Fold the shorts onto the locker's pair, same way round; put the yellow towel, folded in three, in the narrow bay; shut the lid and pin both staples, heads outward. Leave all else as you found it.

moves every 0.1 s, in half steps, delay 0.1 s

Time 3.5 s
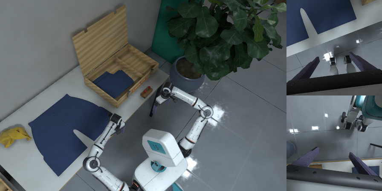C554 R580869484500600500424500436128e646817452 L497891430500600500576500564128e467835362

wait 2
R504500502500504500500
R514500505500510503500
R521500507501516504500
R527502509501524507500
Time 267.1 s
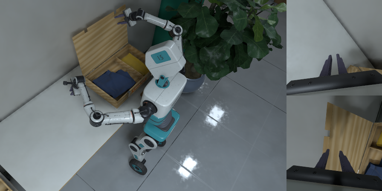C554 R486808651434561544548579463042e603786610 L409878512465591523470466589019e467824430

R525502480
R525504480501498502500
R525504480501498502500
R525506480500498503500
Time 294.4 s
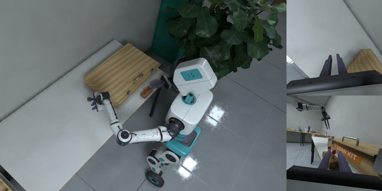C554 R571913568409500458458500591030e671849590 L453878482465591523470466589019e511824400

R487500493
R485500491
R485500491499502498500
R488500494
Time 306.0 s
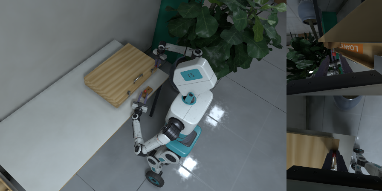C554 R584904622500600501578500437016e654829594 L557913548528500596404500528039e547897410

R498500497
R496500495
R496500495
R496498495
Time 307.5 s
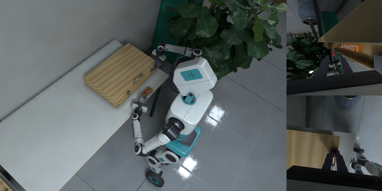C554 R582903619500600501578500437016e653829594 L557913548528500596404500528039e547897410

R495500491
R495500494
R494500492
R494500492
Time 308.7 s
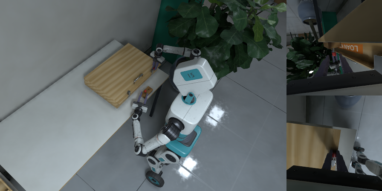C554 R578904614500600501578500437016e650828594 L557913548528500596404500528039e547897410

R496500495
R498500497
R496500498
R498500497
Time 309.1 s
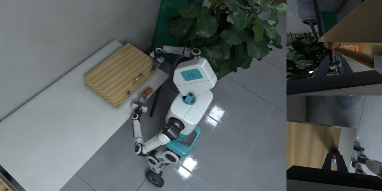C554 R577904613500600501578500437016e650828594 L557913548528500596404500528039e548897410

R498500497
R498500497
hold
R499500498
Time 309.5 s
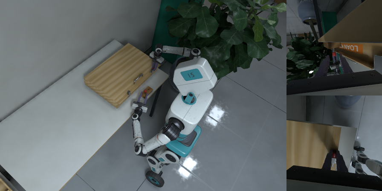C554 R577904612500600501578500437016e650828594 L557913548528500596404500528039e548897410

hold
R499500498
hold
R499500498
hold
R498500497
hold
R498500497498498501500
R496500495
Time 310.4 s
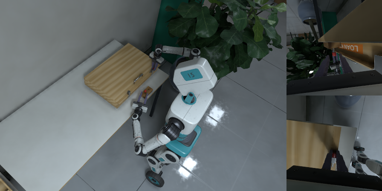C554 R577904612500600501578500438016e649828594 L557913548528501596404500528039e548897411

hold
R500500500500500500500
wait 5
R499500498500500500534 L501500502500500500490
L502500506
L502500509
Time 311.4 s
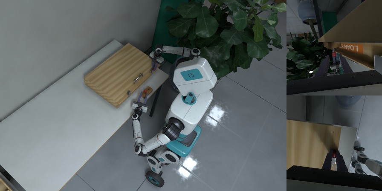C554 R577904612500600501578500437016e649828594 L557913549528500596404500528039e548897411

L503500510
L504502512
R501498502 L504502512
R501490502 L504500512
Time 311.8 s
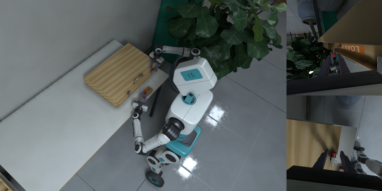C554 R577904612500600501578500438050e649828594 L558913551528500596404500528029e548898413

R501480502 L504500512
R501470502 L503500510
R501462502 L502500509
R502458503 L501500507
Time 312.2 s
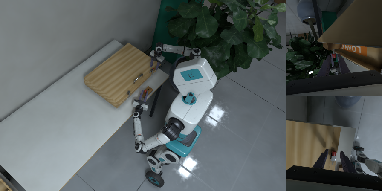C554 R577898612500600501578501438050e650827594 L558913554528500596404500528029e548898415

R504458502501500502500 L502500506
R510460500504500505500 L503500508
R516466495506498508500 L502500506
R524470491505498509500 L502500506
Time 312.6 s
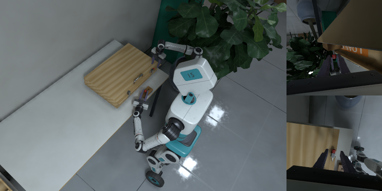C554 R579888612496600504578505438050e655824594 L559913555528500596404500528029e548898417

R527474489505498509500 L501500507
R529476488505498506500
R532480485505500506500 L501500504
R533482484504500505500
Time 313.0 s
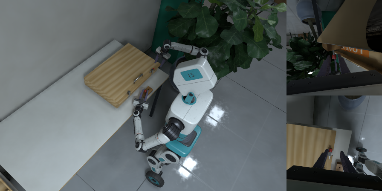C554 R586883609490599508578513439050e666824593 L559913556528500596404500528029e549898418

R533482484504498505500
R532484485504498505500
R533486484504500505500
R530486487501500504500
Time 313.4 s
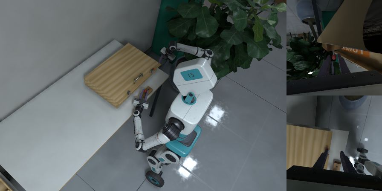C554 R593879606486598511578518440050e677825591 L559913557528500596404500528029e549898419

R524488489501500504500
R518494491
R512496493
R505498496500500500500
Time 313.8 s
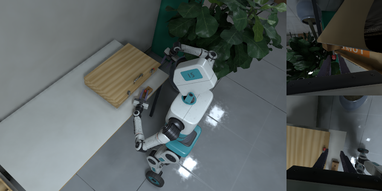C554 R597878604483598512578521441050e681826589 L559913557528500596404500528029e549898418

hold
hold
L501500502502500499470
hold
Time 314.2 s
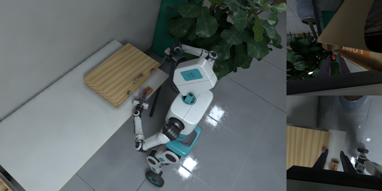C554 R597877604483598512578521441050e682826589 L559913557528500596404500528029e549898419

L500500500
hold
hold
hold
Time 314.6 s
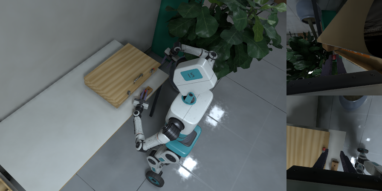C554 R597877604483598512578521441050e682826589 L559913557528500596404500528016e549898419

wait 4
L500498500
L500494500
L500490500
L500488500
L500486500
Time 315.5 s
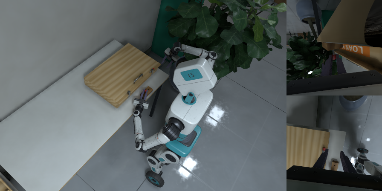C554 R597877604483598512578521441050e682826589 L559911557528500596404500528016e548898418

L500486500
L502484499
L500482500
L498482501
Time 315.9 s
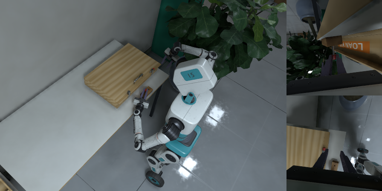C554 R597877604483598512578521441050e682826589 L559909557528500596404500528016e546897418

L500482500
L502482499
L500482500
L500484500
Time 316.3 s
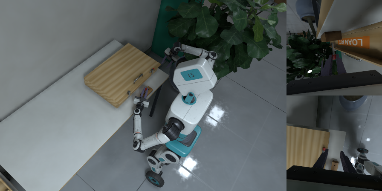C554 R597877604483598512578521441050e682826589 L559904557528500596404500528016e544895417

L500484500
L500486500
L500490500
hold
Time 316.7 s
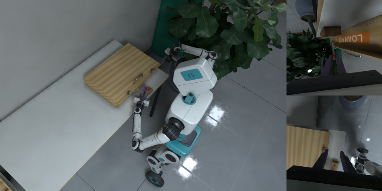C554 R597877604483598512578521441050e682826589 L559901557528500596404500528016e541893417

hold
hold
L502490496503502508500
L503480490507506515500
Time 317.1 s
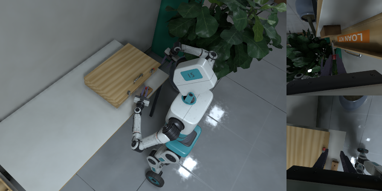C554 R597877604483598512578521441050e682826589 L559900556528499596404498528016e541893417

L500472484509508521500
L501466482511510527500
L499468483512510531500
L496474482512510531500
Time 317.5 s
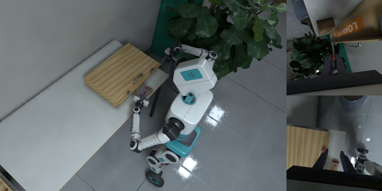C554 R597877604483598512578521441050e682826589 L559894553534499594408480533016e538891415

L495478484512510531500e478482492
L495482487510508533500e478480494
L495486487509508531500
L493488488509510531500
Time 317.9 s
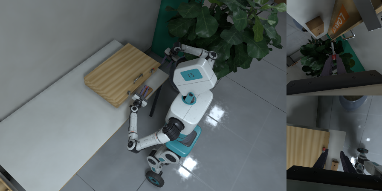C554 R597877604483598512578521441050e682826589 L558889550540500591418455536016e533887413

L493490488507510532500
L491492489507508532500
L493494488507510532500
L491496489507510532500
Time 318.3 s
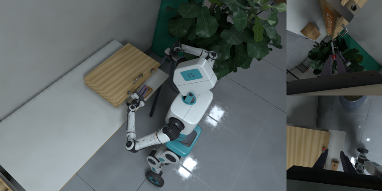C554 R597877604483598512578521441050e682826589 L557887546547507588438432539016e529882412

L490498490507510532500
L490498490507510532500
L490498487507510532500
L489498486507510532500
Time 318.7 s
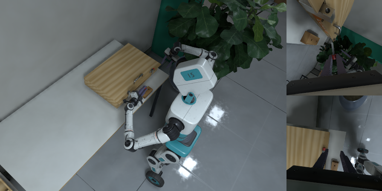C554 R597877604483598512578521441050e682826589 L554887544551514585460417538016e526879412

L487498487506510531500
L486498488506510531500
L485500487507512532500
L483498485506512533500e483474498
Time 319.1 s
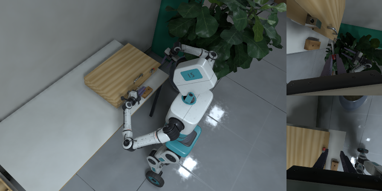C554 R597877604483598512578521441050e682826589 L551886541553523581485408535016e524875411

L483498485505512532500e480472498
L485498487505512532500
L482500486505512532500
L480498485506512531500
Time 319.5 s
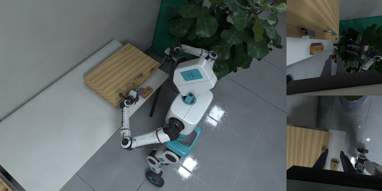C554 R597878604483598512578521441050e682826589 L548886538554532578508406533016e521871411

L480498485505512532500
L480500485505512532500
L478500484503514530500
L478498484503514530500
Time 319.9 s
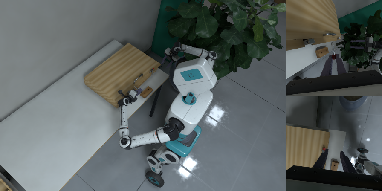C554 R597877604483598512578521441050e682826589 L543886534552543574537411526016e518866410

L478498484502514532500
L478500484502514532500
L476500483502514532500
L475500484502514532500
